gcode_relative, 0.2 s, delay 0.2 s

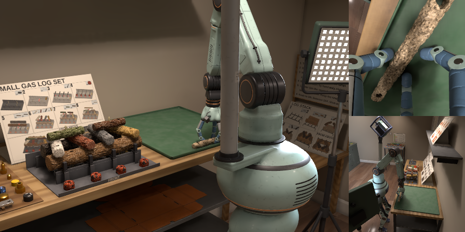R 312 -105 19, 0 0 -100, 100 0 0, 46, tips 0 -31 146, 27 15 146, -27 15 146. Base. Camera -848 1095 636, 73 -62 -30, -64 -77 3

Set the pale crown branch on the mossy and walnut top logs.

G91 G1 X0.0 Y0.0 Z0.0 A0.0 B0.0 C0.0 S18.3
M100 (thumb) 0.0 -4.6 -1.6
M100 (index) 3.1 2.5 -1.9
M100 (middle) -4.2 1.3 -0.9
